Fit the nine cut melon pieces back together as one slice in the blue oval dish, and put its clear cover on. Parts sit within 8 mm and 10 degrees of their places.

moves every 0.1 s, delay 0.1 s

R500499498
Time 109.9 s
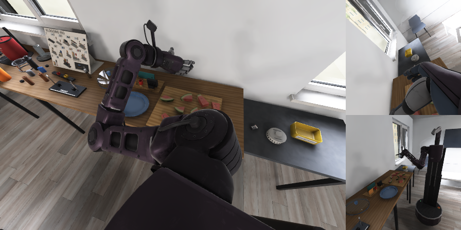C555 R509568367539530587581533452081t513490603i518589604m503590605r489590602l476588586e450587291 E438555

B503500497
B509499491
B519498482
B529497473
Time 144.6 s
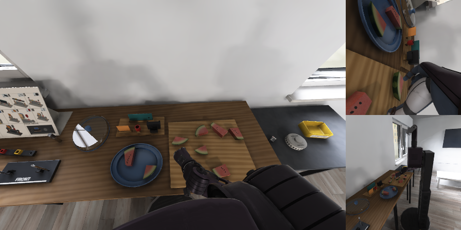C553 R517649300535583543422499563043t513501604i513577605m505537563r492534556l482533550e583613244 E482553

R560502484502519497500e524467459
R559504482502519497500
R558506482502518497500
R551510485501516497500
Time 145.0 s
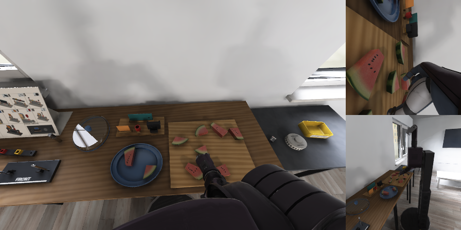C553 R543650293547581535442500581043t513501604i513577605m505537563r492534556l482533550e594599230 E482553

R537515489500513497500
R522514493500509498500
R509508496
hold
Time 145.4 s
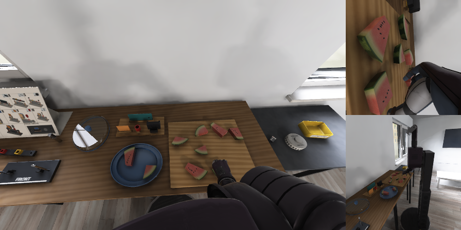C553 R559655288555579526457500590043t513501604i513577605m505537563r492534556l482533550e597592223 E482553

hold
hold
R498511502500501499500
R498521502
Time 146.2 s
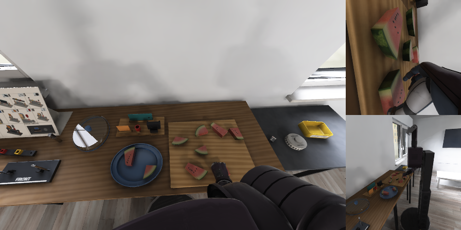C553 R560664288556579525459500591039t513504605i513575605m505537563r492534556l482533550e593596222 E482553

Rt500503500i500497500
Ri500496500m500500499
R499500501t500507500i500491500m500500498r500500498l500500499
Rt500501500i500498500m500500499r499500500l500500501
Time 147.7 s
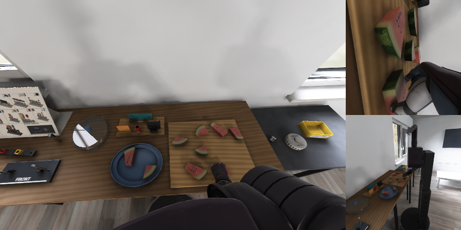C553 R560665288556579525459500591028t513511605i513566606m505537560r492534553l482533548e593597222 E482553

R493477501500497500500i501489498m500500497r500500498l500500498e510490506
R484466503500492500500r500500498l500500498e513488508
R465467506500485500500e506499512
R447477510500480500500m500500498r500500498l500500498e494517516
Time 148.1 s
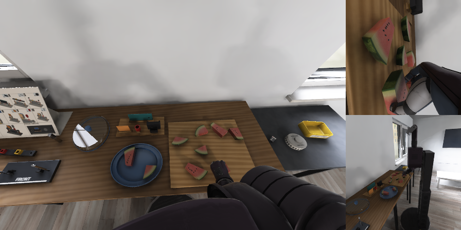C553 R556655289554579529452500588027t513511605i513566605m505537557r492534551l482533546e596594224 E482553

R437488511500478500500e484529519
R435495510500478500500e479532520
R434499508500477500500m500500498r500501498l500501499e475532521
R433500506500476500500e472531523
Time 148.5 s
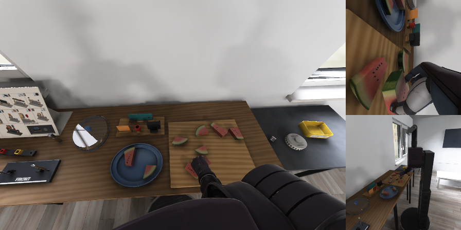C553 R531650293543579544428500569027t513511605i513566605m505537555r492534549l482533544e591603230 E482553

R434501504500477500500e470529524
R433501502500477501500m500501499r499501499l500501499e468528526
R432501500500476501500
R433500497500476501500
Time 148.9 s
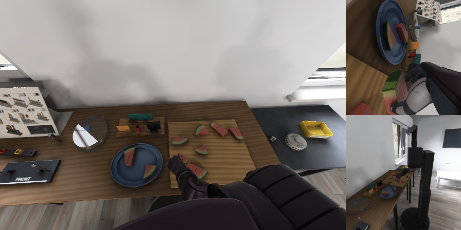C553 R504650295527578556410500543028t513511605i513566605m505537553r492535548l482534543e578616239 E482553

R434500494499477500500
R434501490499477500500
R434503487499477501500
R439505485500478501500
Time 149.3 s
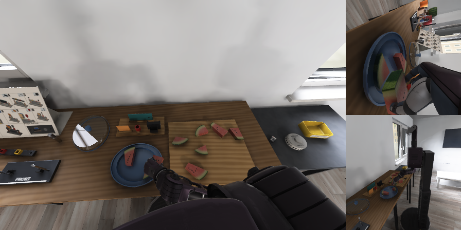C553 R477650291508578561401501512028t513511605i513566605m505538553r491535547l482535543e563624249 E482553

R452512486500481501500
R467516489499485500500
R484513494499492500500
hold
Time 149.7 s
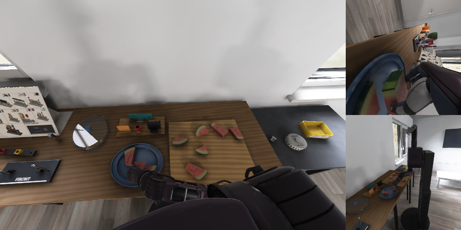C553 R459655286493579561401501488028t513511605i513566605m505538553r491535547l482535543e551627257 E482553

hold
R499500500
hold
hold
R499506499
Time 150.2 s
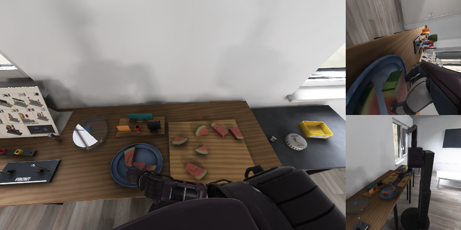C553 R459656286492579561401500487028t513511605i513566605m505538553r491535547l482535543e550627257 E482553

R499512498499500501500
R499515498499501501500
R499513499499501500500
R498510499499501494500
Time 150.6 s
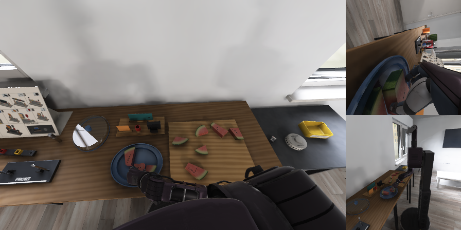C553 R459660286492579560401499488028t513511605i513566605m505538553r491535547l482535543e551627256 E482553

R498507499500500489500t502512499r500501499
R497504500500500486500
R498504500500500486500
R498504500500500486500
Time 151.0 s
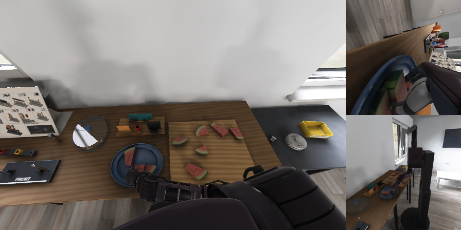C553 R459663286504580560402514488028t514511605i513566605m505538553r491536547l482535543e546627257 E482553

R498503499500500488500t500509499i500492499
R498501499500500493500t500503500i500497500
Rt500499500i500501500
Rt500497500i501503500
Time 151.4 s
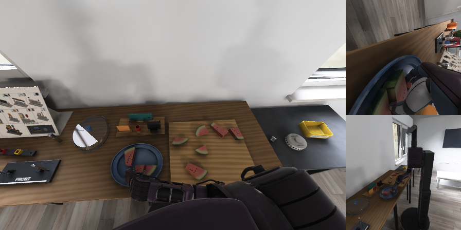C553 R459664285515578560405527488029t514511605i513567605m505538553r491536547l482535543e539628257 E482553

Rt500495500i501505500
Rt499492500i500508500m500499504r500499503l500500502
R500500500t499494500m500500505l500499503
Rt499497500m500500505r500498506l501498505
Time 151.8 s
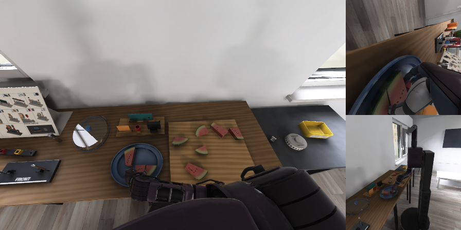C553 R458664285515578560405527488039t513504605i513574606m505537555r491535548l482535544e539628258 E482553

R501491501500500501500m500500505r500499503l500499503
R503474503501500503500m500499504
R512464511503500507500t500502500i500496500m500499503r500500503l500500503e519497511
R528465524506499511500t500498500i499500500m500500502
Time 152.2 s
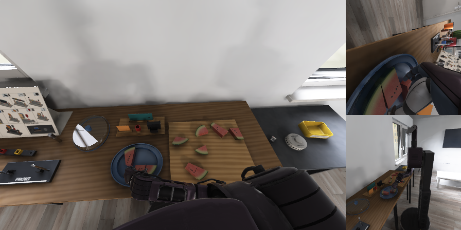C553 R460657286512578561404524488041t513502605i513576605m505537561r491534552l481533547e540628258 E482553

R542473535509499513500t500503500i500496500m500500501l501500502
R549484539511499513500t500500499i500502500r500500501
R552492539512499510500
R553496539512499507500t500499500
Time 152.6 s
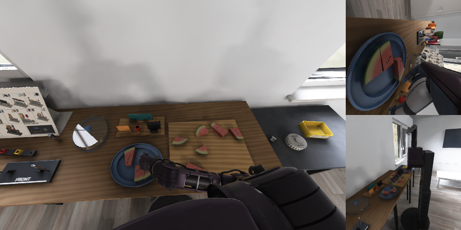C553 R476648300498571570401508489039t513504605i513574605m505536562r492534555l482533550e561623265 E482553

R553497537512499504500
R553498535511500502500
R555499533510500500500
R557500532509500497500
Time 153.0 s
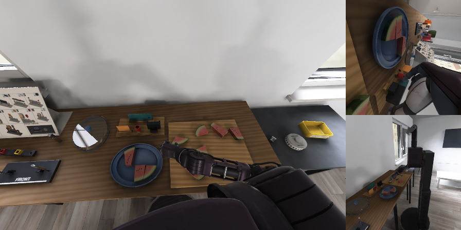C553 R498646316494559581401505489040t513503605i513576605m505536562r492534555l482533550e585609267 E482553

R557500530507499496500
R558500528504499495500
R559500526502500494500
R560501524500500494500
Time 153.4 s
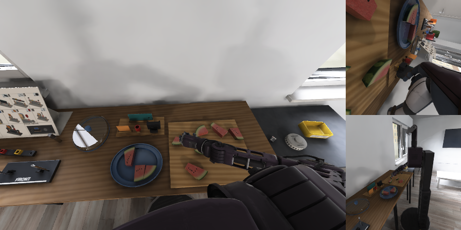C553 R522646328495552585401511488040t513503605i513576605m505536562r492534555l482533550e599593268 E482553

R561501521498500495500
R561501518495500495500
R562501516493500496500
R562502514492499498500
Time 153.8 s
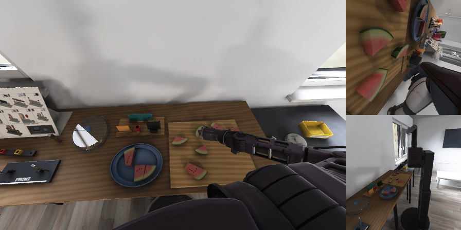C553 R548646337498556583402517486040t513503605i513576605m505536562r492534555l482533550e607578267 E482553

R563502511490499500500
R564502509489499502500
R564504507487499504500
R565507504487499506500
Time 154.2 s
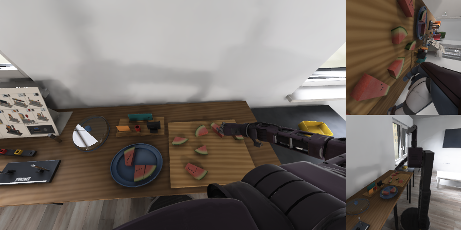C553 R574648341496568573403514482040t513503605i513576605m505536562r492534555l482533550e610568268 E482553

R556511502488500507500
R540518499490500506500
R520517499493500504500
R506510499496500502500
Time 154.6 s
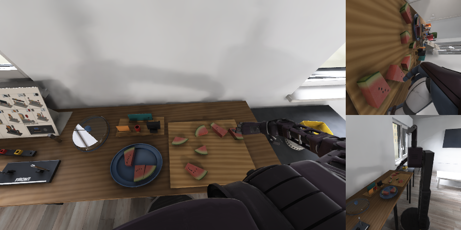C553 R595654341488578562402501480040t513503605i513576605m505536562r492534555l482533550e607574271 E482553

hold
hold
hold
hold
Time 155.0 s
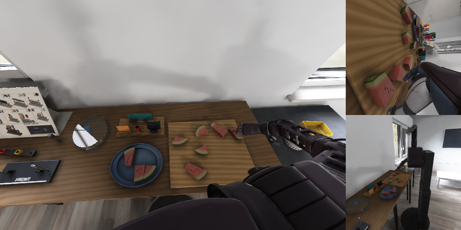C553 R596655341488579560402500480040t513503605i513576605m505536562r492534555l482533550e605578273 E482553

hold
R498499499
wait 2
R498499500
hold
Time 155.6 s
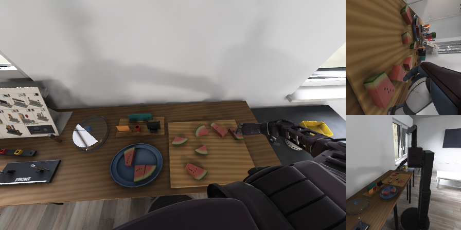C553 R596655341488579560402500480040t513503605i513576605m505536562r492534555l482533550e605578273 E482553

hold
R499511499500499500500
R499521499500498500500
R498522500
R498517500t500504500i500495500
